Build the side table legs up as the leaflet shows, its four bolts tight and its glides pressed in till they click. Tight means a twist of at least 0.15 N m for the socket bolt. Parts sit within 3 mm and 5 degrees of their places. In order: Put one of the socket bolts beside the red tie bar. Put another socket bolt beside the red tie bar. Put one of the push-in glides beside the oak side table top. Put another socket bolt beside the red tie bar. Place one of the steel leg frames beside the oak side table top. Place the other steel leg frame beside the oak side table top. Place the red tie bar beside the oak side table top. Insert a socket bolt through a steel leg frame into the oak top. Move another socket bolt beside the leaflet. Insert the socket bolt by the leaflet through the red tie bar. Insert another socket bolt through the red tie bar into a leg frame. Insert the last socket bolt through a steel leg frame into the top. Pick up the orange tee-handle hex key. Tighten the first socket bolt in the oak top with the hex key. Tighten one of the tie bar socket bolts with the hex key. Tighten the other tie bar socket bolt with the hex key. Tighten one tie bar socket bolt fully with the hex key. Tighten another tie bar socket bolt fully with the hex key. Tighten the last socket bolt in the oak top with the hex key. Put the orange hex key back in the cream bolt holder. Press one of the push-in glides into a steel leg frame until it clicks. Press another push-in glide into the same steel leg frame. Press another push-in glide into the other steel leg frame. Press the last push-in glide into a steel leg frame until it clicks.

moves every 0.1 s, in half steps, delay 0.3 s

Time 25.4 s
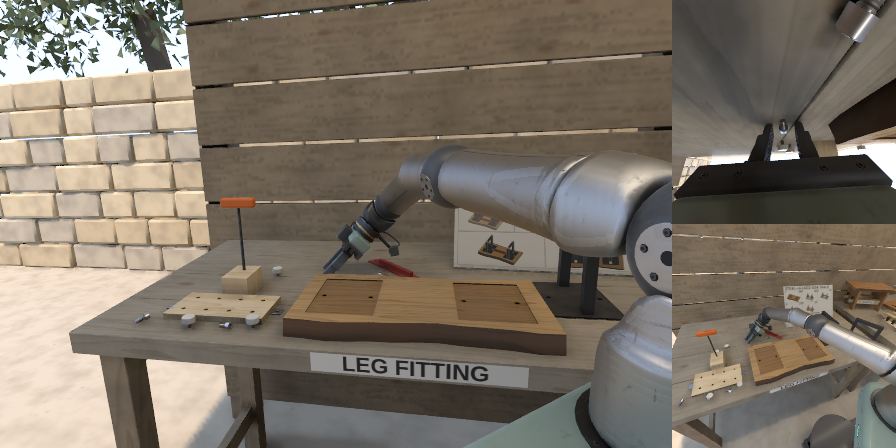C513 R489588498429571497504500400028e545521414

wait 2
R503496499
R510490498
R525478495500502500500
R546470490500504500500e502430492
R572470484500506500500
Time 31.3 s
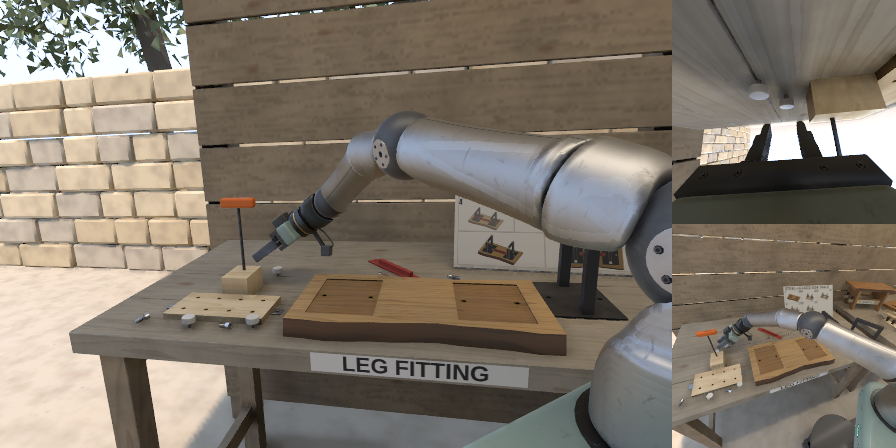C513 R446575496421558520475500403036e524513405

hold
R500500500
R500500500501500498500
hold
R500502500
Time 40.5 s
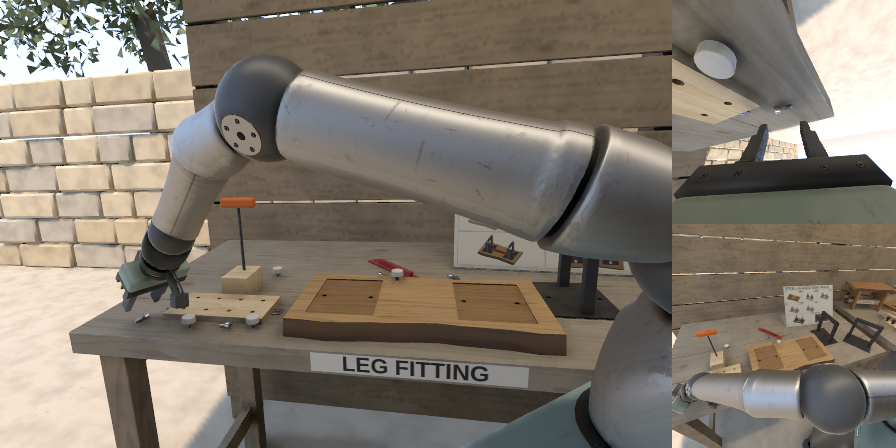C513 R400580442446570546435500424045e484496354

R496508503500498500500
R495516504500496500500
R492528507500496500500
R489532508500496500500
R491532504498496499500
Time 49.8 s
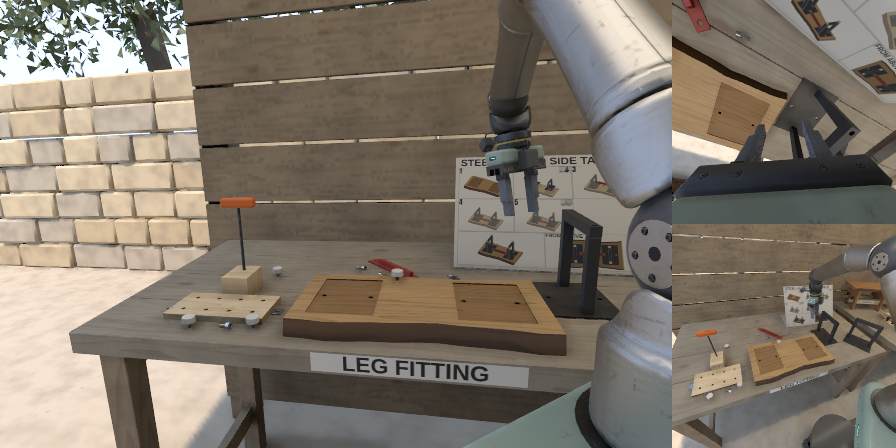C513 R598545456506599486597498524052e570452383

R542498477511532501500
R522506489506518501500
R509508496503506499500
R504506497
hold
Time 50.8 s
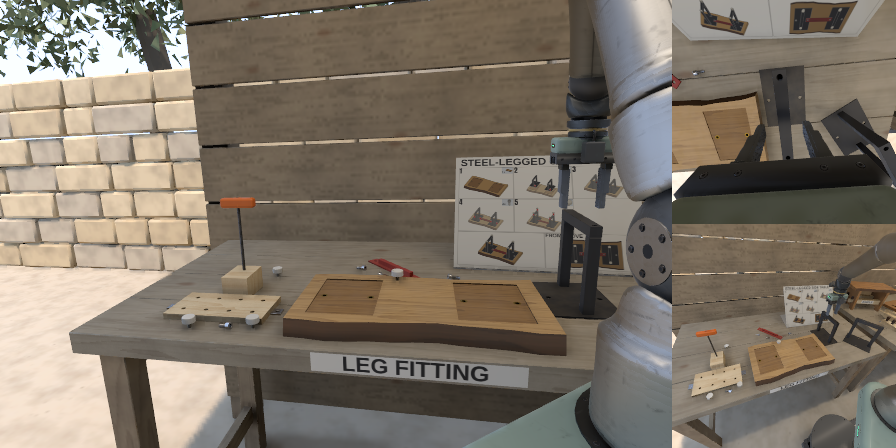C513 R615543447500600500598500479052e574446375

R500546500
R500538500
R500522500
R500510500
R500504500
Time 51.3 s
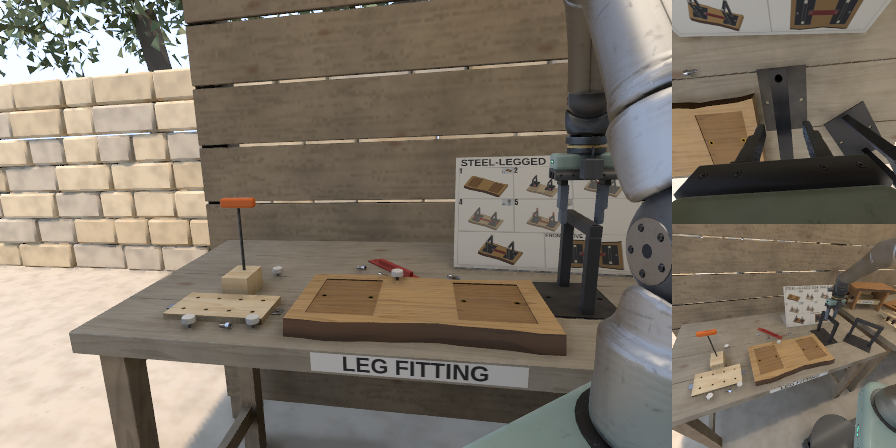C513 R615552447500600500598500479052e575449379

hold
R500500500501500498460
R500500500501500498460
R500500500500500500462
hold
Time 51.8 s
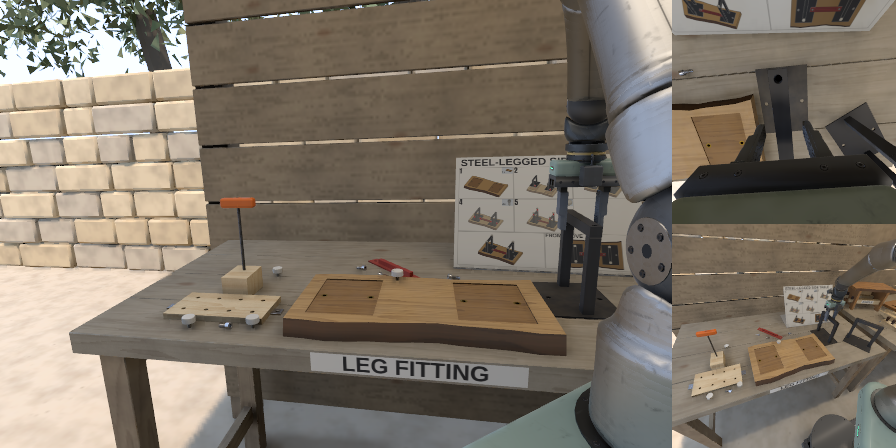C513 R615553447500600500598500479038e575449379

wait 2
R500490500500496500500
R501478498500492500500
R504450497500478500500
R507420499502460501500
R502402501503440499500
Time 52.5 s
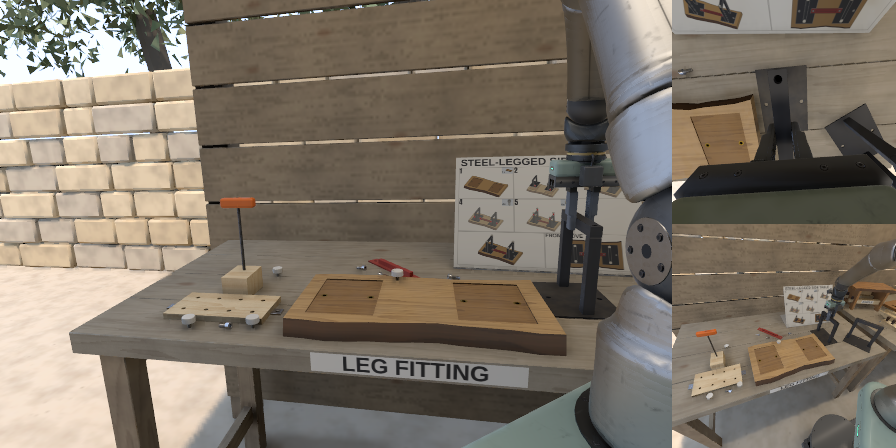C513 R615553446500600500598500482020e575449379

R491390500503426499500
R466406500503420499500
R441434500504418500500
R409462501502414501500
R388478501500412500500
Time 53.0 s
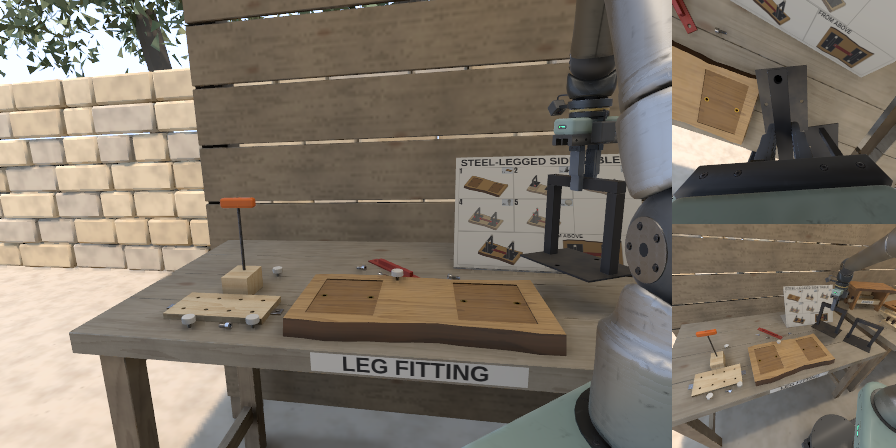C513 R613530446500600500591500542020e577442368

R379488501500412500500
R376490499500412500500
R376488499498412499500
R375490501498412499500
R376490502500412500500
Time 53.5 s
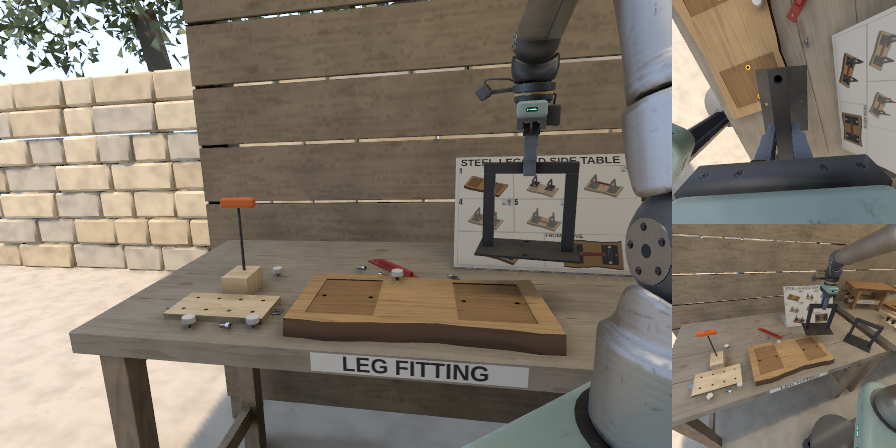C513 R582526446501600500527499596020e571438361

R377490500502412501500
R377490500500412500500
R375490501500412500500
R376492502503416499500
R380496499503422499500
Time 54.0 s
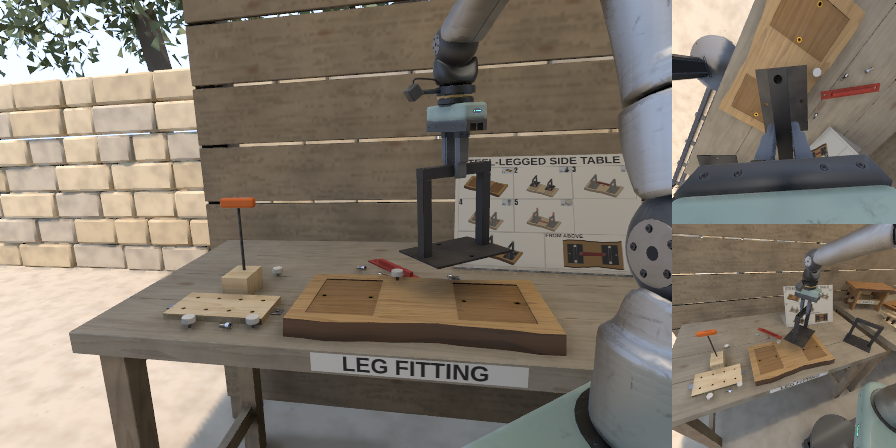C513 R547526447502600501442500582020e564438362

R386510498500436500500
R394524498498454499500
R408536498499472497500
R422544497499486497500
R443540497499496497500e459526526
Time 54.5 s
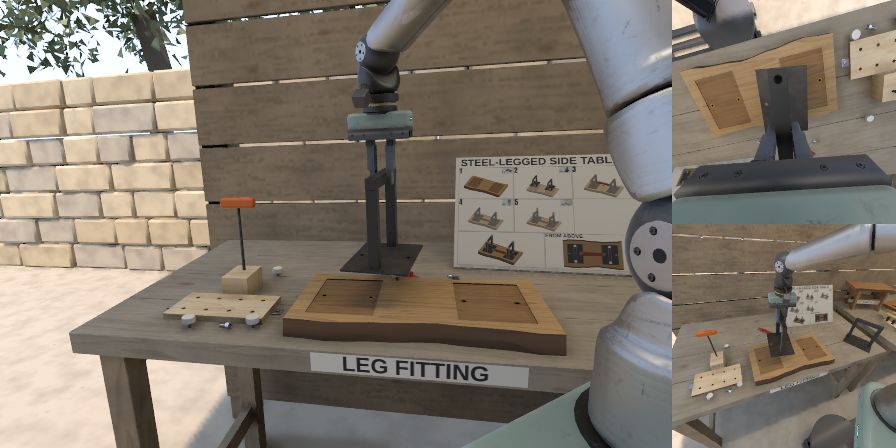C513 R515530447502600502404501527020e556444370

R463530496
R485516499
R498504499
hold
hold
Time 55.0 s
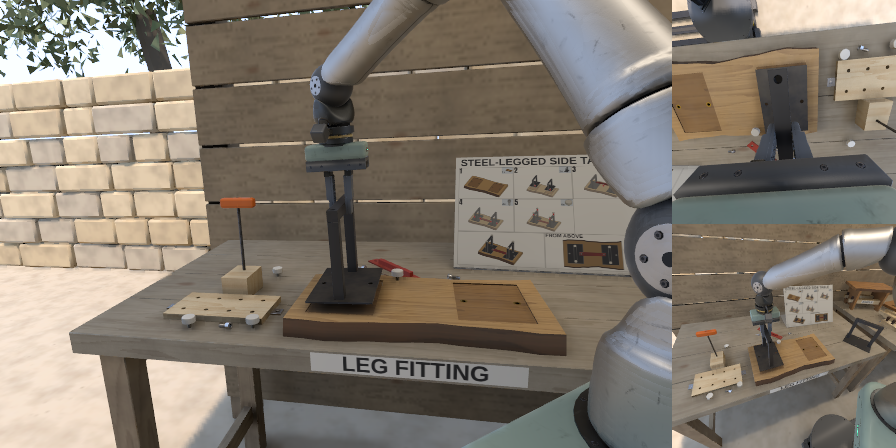C513 R500542446503600502402503521020e547450376

hold
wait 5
R500492496498500499500
R499496493
R499500493498498499500
R498500495
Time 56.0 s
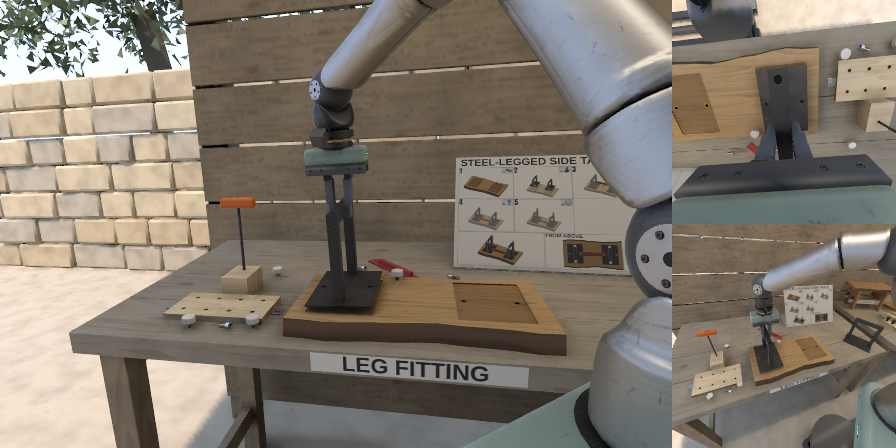C513 R500542446504600502402503521020e547450377

R498496495
R497492496
R499492497
R501494498499500502500
R504494500498500504500
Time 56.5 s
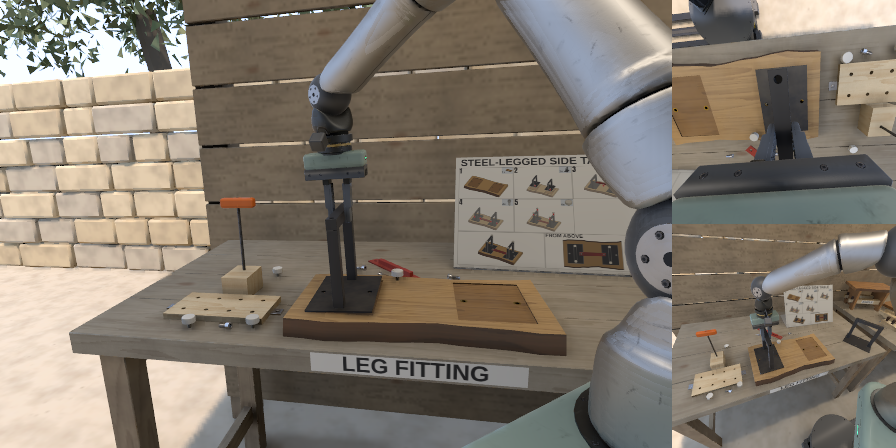C513 R500544445504600500402504520020e547450377

R507494504498500504500
R507494504
R506494501499502502500
R504494500
R504494500
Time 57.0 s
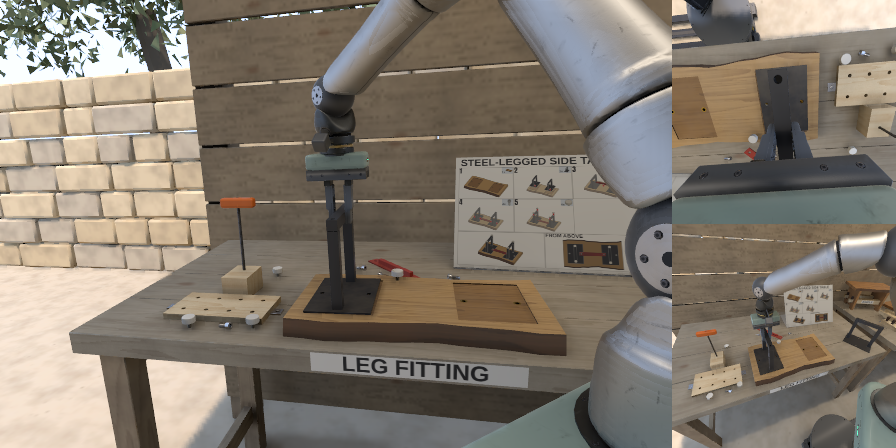C513 R501545445501600499402501520020e548450378

R503496499
R503496499
hold
hold
R502492501497500496500
R500488504
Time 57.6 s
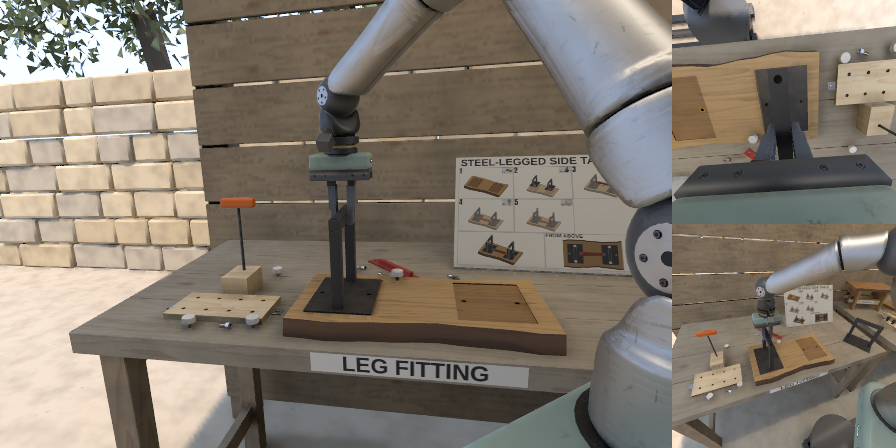C513 R501545446499600499402500520020e549450378

R498480508496500495500
R497474510496500495500
R495474509497500496500
R496478507
hold
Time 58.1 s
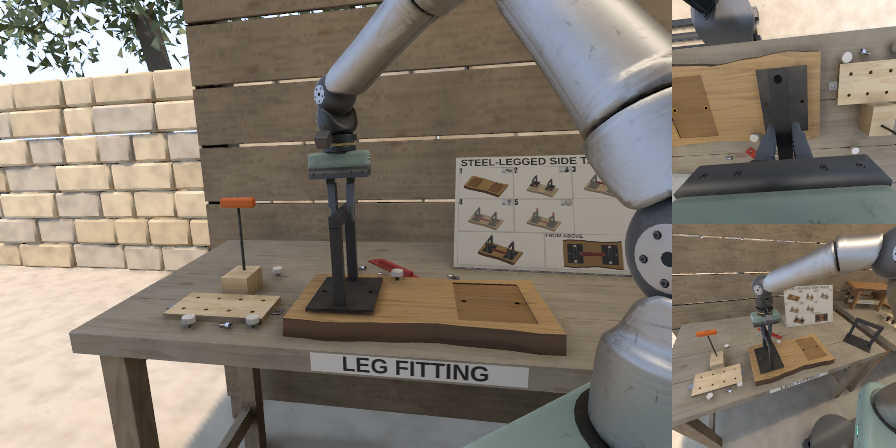C513 R501543447503600496402504520020e547452380

hold
hold
R502492496497500501500
R502496492
R501500489498502499500
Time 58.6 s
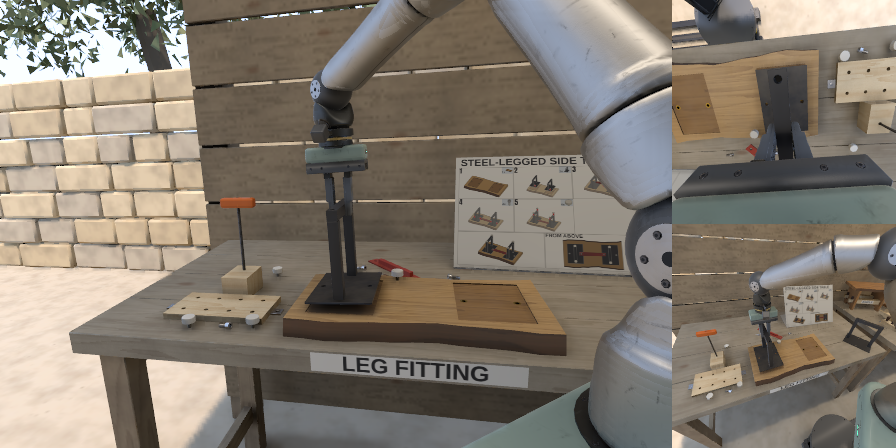C513 R500542448503600496402504520020e547453380

R500500491
R499498497
R499494502499500502500
R498492504
R499492502
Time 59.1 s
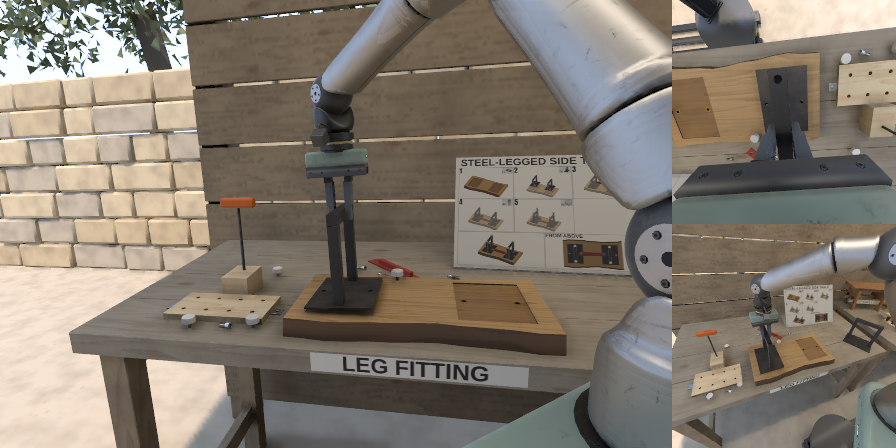C513 R500544447503600495402504521020e547453380

R501494498503500504500
R504496493504500505500
R504496493504500505500
R503494495503500504500
R502492496
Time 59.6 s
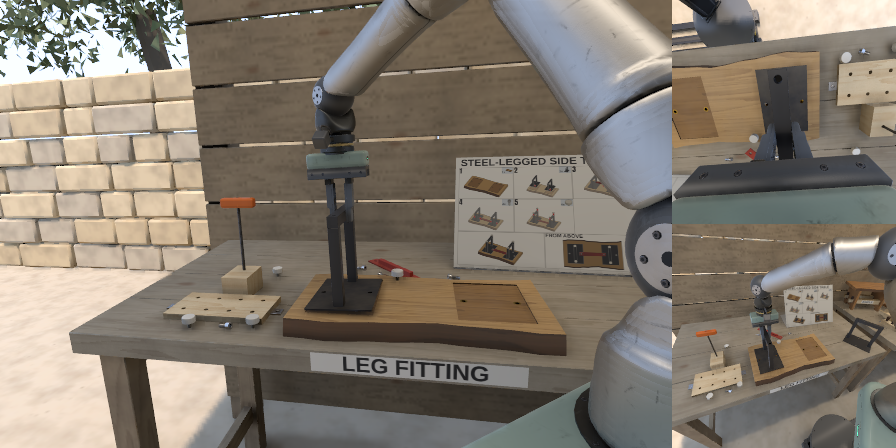C513 R501545447501600496402502521020e548452380

R500492496
R500494496
hold
hold
hold
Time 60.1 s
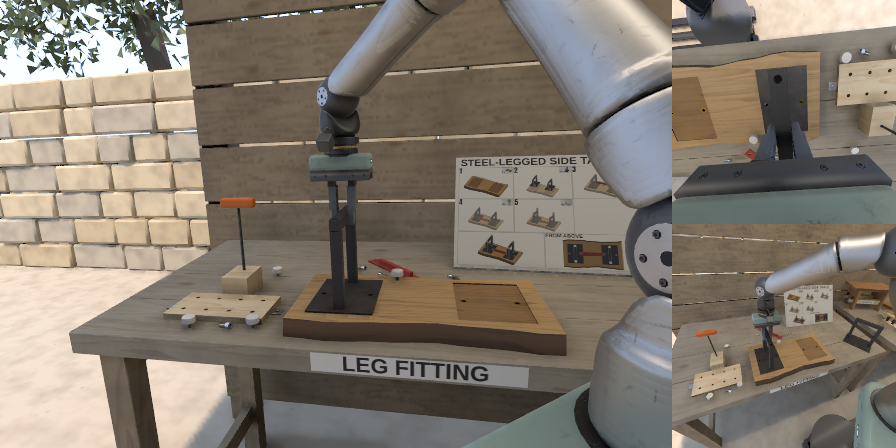C513 R502546446500600498402500521020e549451378

R499502497500500500532
R499500497
hold
R502502501
hold
hold
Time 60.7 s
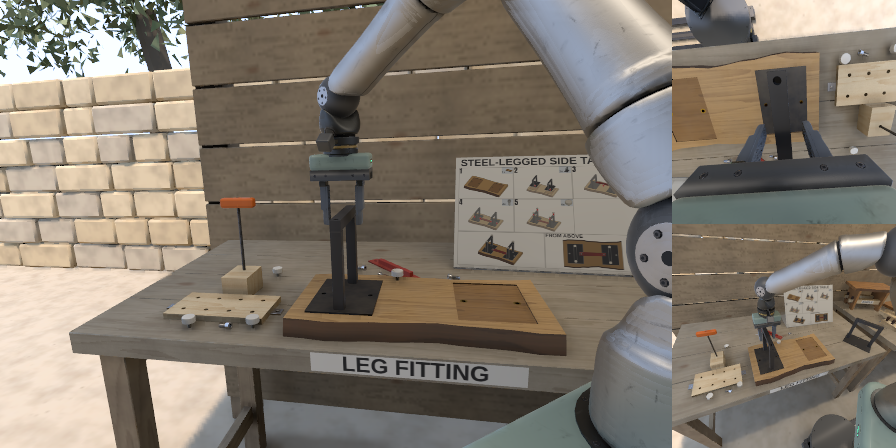C513 R501545445500600498402500521052e549451378

hold
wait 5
R500492500
R500482500
R505466498500502500500
R514450496500504500500
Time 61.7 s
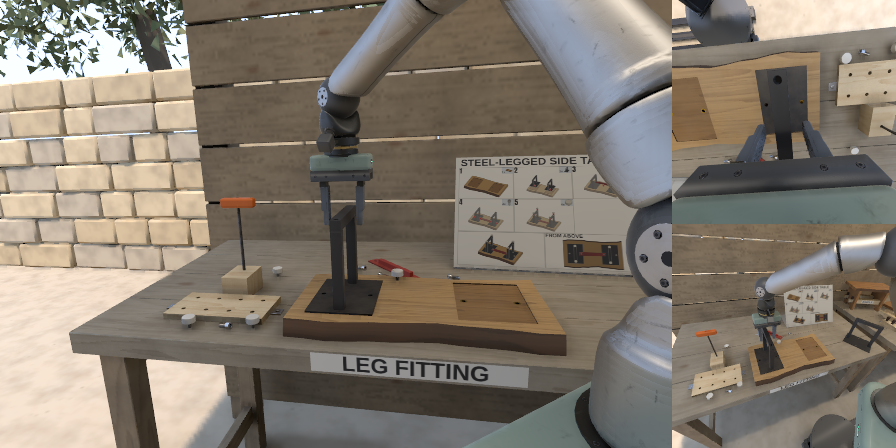C513 R502545446500600498402500521052e549451378

R531436489500510500500
R550436483500516500500
R572450480502526501500
R592468477500536500500
R610488473500544500500
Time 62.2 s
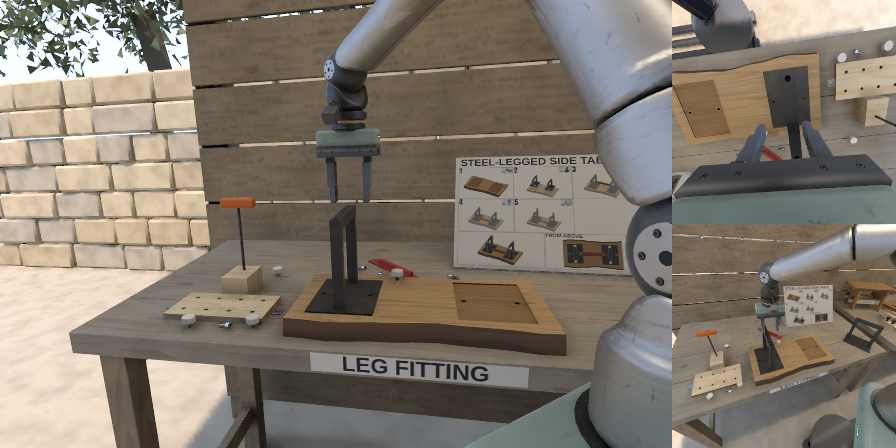C513 R508531443500600498404500528052e554445371

R620506471500550500500
R622512470498552499500
R620514471498552499500
R620514471500552500500
R620512471500552500500
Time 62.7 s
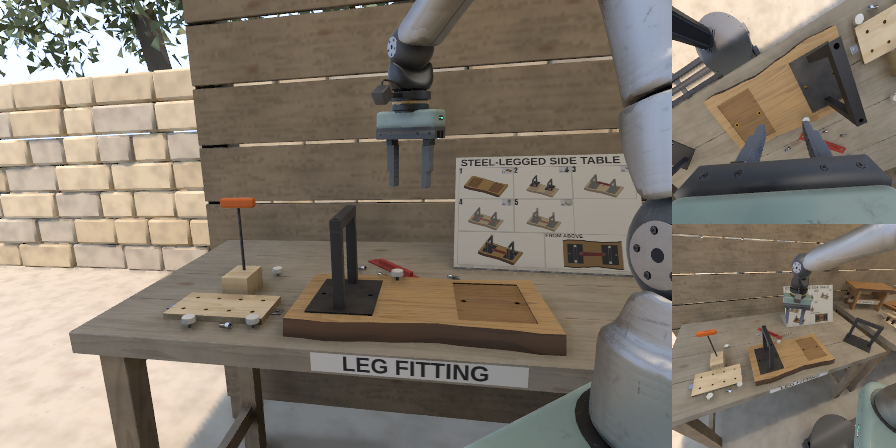C513 R539529436499600499425499566052e564436356

R620512471499552497500
R618514470499552497500
R619512473500552500500
R619512473498552499500
R618512470498556499500
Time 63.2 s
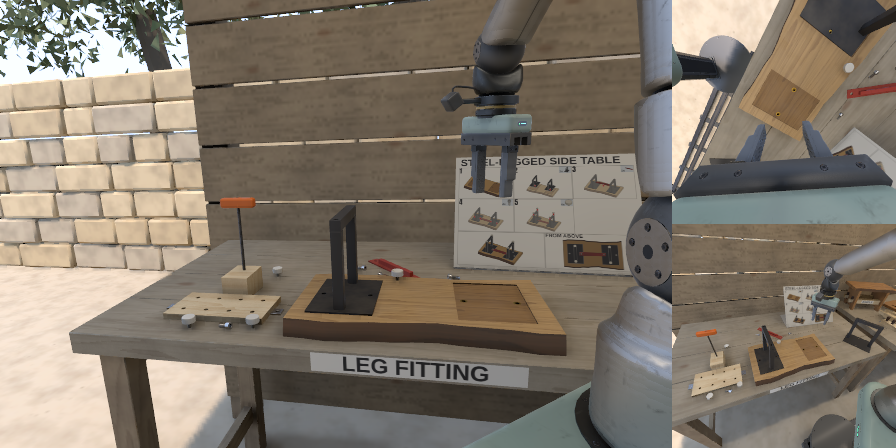C513 R572532428499600500467500594052e570433347

R619510468501558498500
R619508468499562497500
R619508468498564499500
R622510467498566499500
R624508467498566499500
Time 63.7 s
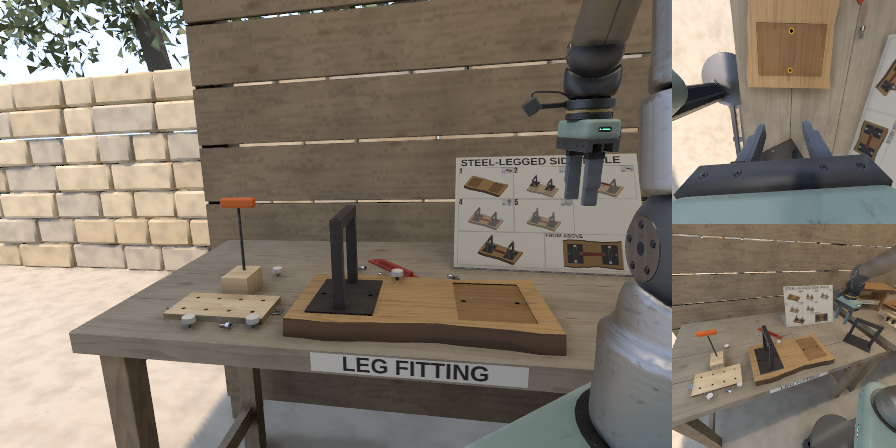C513 R606535419499600500522500597052e576433346

R622508467500566500500
R619510468501564498500
R612512469499560497500
R600514474498556499500
R579516479498544499500
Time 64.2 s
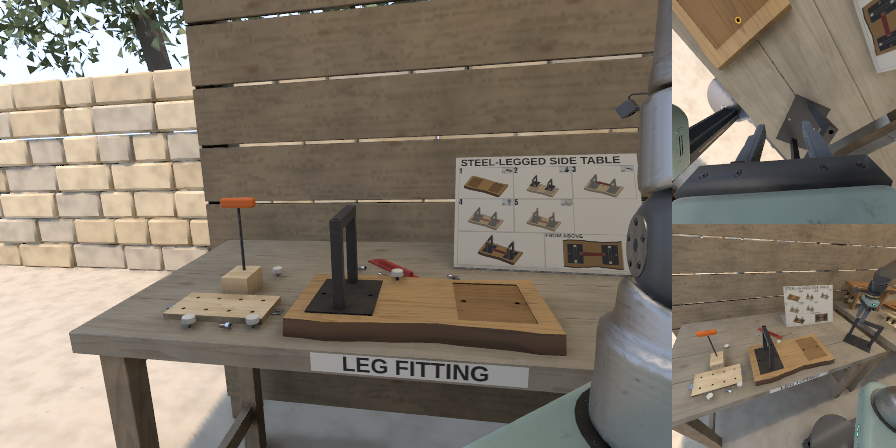C513 R640538410499600500576501565052e585436353

R556518485501530498500
R529516493501516498500
R511512497
R503506499
R500502500500500500500
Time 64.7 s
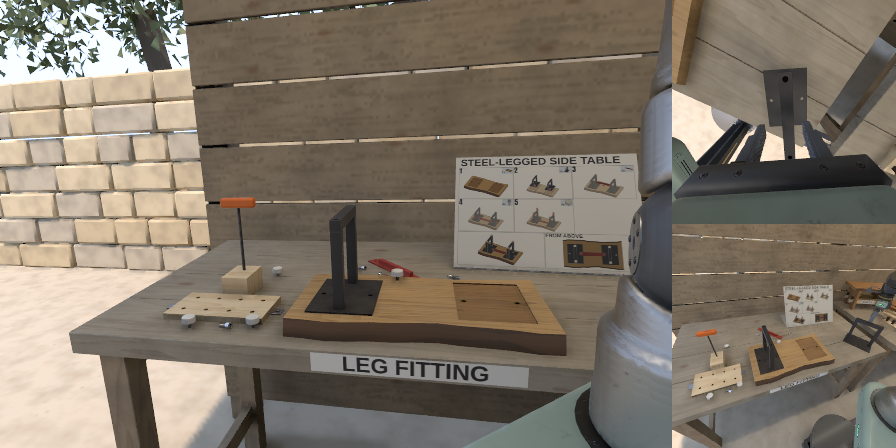C513 R659542405499600500594501533052e593441360

hold
hold
R499508502
R499520502
R500536500
R502544501501500498500
